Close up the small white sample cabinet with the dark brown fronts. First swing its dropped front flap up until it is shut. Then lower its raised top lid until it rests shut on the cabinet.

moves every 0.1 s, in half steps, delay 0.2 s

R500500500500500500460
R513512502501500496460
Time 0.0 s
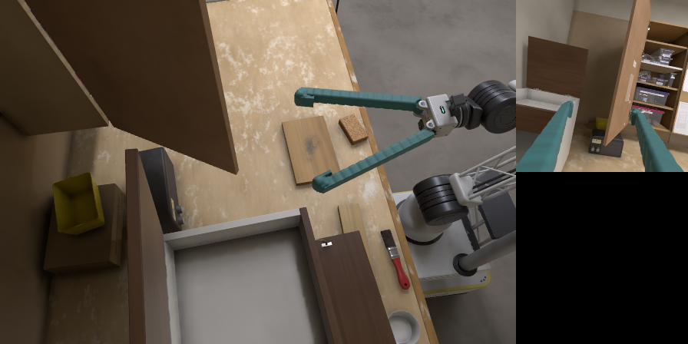C563 R516675355401507487486491599190e748666387

R531528502502498487460
R551548498506494478500
R562570492508492470460
R568584484512488467460
R567590479511486465460
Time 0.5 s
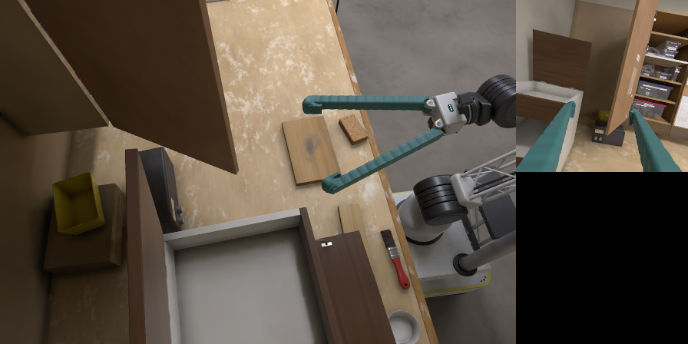C563 R526685354403520484482490598167e756671382

R564592473511486465460
R564592471512484467460
R561592470510484467460
R560592462508484470460
R561592468506482470460
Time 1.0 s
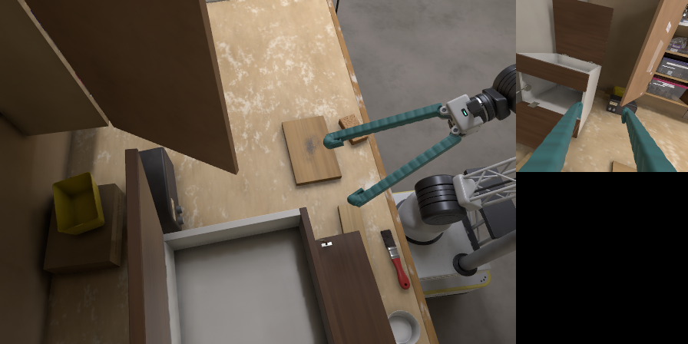C563 R544709347415547476466487593122e761674372

R563590459507480472460
R562590465507480474460
R564590465505480475460
R564588465506482476460
R566588464506482478460
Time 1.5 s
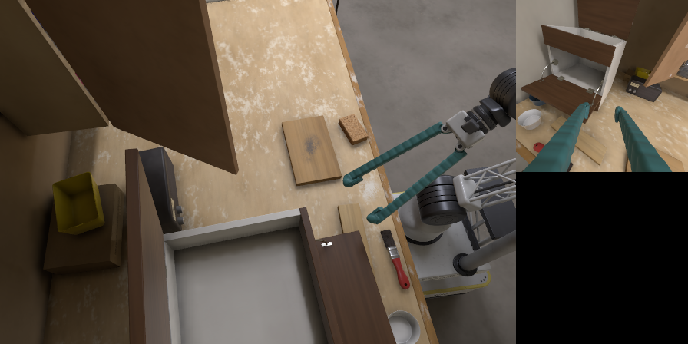C563 R559731339430564468451490586082e761674371

R566588462504480479460
R562588455502478479460
R554586455502476481460
R543582449501474485460
R525570452502476487467
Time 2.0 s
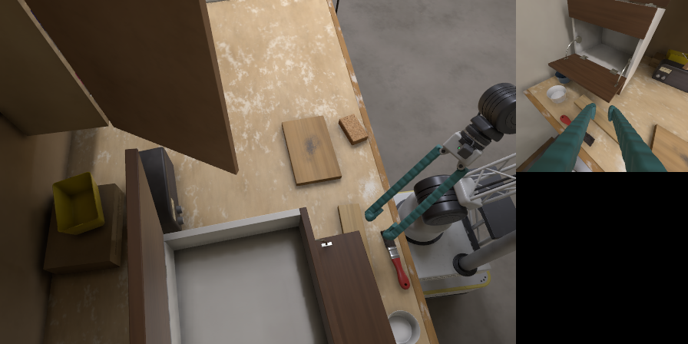C563 R576754329448576460435496576037e760674381

R510550457502480491500
R499528476501486494500
R501512485
R500502498
hold
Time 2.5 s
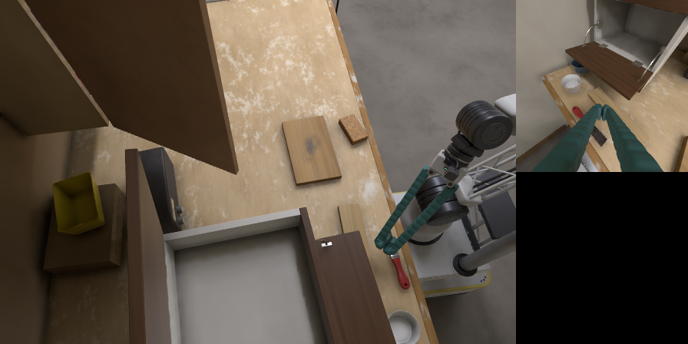C563 R581768320461580454424500565000e747666390

hold
hold
R476512494
R455526489
R439530481
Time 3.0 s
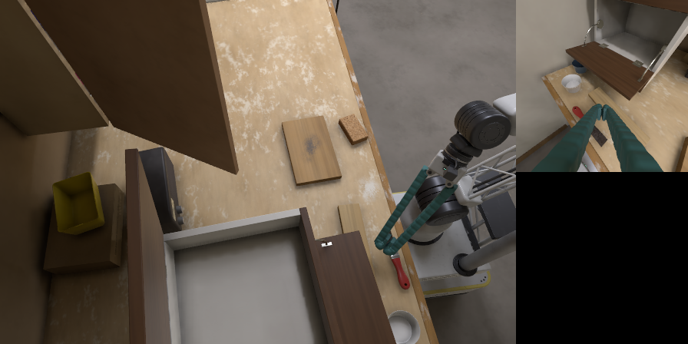C563 R580768320461580454424500564000e747665389

R441522479
R445508478
R458490482
R473470489499500504500
R491454496499502504500
